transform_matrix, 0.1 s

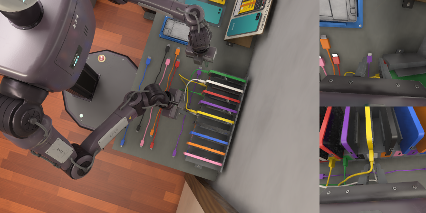R 495 -25 61, 68 1 -74, 2 -100 0, 17. L 491 182 60, 22 -14 -97, 97 0 23, 28. Base. Camera 429 -171 1334, -4 10 -99, 95 31 0
right matrix: 0.737 0.015 0.676 0.495 0.009 -1.000 0.012 -0.025 0.676 -0.003 -0.737 0.061; gripper: 0.017
left matrix: 0.031 0.974 0.224 0.491 0.991 0.000 -0.135 0.182 -0.132 0.226 -0.965 0.060; gripper: 0.028
base: 0.000 0.000 0.000

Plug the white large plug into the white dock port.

right matrix: 0.736 -0.003 0.677 0.466 -0.017 -1.000 0.014 -0.029 0.677 -0.022 -0.736 0.093
left matrix: 0.031 0.974 0.224 0.491 0.991 0.000 -0.135 0.181 -0.132 0.226 -0.965 0.060
